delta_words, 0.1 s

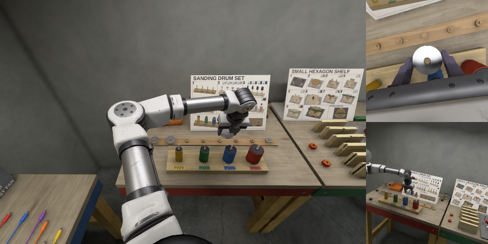R 196 504 504, 0 96 29, 100 0 0, 58. Base. Head 0 41. Camera 634, 0 66 75, 100 0 0

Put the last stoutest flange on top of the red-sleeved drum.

R right 50 up 14 near 31 tipaway 0 close 10 B500500500 E500500
